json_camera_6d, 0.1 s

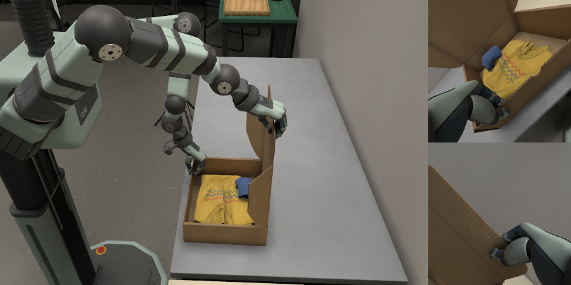R 149 -32 920, 17 71 68, 98 -9 -15, 0, tips 13 34 104, 18 43 105, 5 44 105, -10 44 102. L -70 103 1241, -18 82 54, -98 -16 -9, 0, tips 12 -32 104, 16 -42 105, 3 -44 105, -11 -44 102. Base. Camera 1702, 0 -78 -63
{"right": {"position": [0.149, -0.032, 0.920], "rotation": [0.045, -0.698, 0.715, 0.984, -0.092, -0.152], "gripper": 0.000, "thumb": [0.013, 0.034, 0.104], "index": [0.018, 0.043, 0.105], "middle": [0.005, 0.044, 0.105], "ring": [-0.010, 0.044, 0.102]}, "left": {"position": [-0.070, 0.103, 1.241], "rotation": [-0.009, 0.545, -0.838, -0.983, -0.160, -0.094], "gripper": 0.000, "thumb": [0.012, -0.032, 0.104], "index": [0.016, -0.042, 0.105], "middle": [0.003, -0.044, 0.105], "ring": [-0.011, -0.044, 0.102]}, "base": [0.000, 0.000, 0.000]}

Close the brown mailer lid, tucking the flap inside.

{"right": {"position": [0.149, -0.033, 0.920], "rotation": [0.048, -0.699, 0.714, 0.984, -0.090, -0.154], "gripper": 0.000, "thumb": [0.017, 0.065, 0.086], "index": [0.015, 0.024, 0.095], "middle": [0.004, 0.034, 0.100], "ring": [-0.010, 0.038, 0.099]}, "left": {"position": [-0.070, 0.103, 1.242], "rotation": [-0.006, 0.545, -0.838, -0.983, -0.159, -0.096], "gripper": 0.001, "thumb": [0.015, -0.052, 0.095], "index": [0.017, -0.032, 0.101], "middle": [0.004, -0.040, 0.103], "ring": [-0.010, -0.039, 0.100]}, "base": [0.000, 0.000, 0.000]}
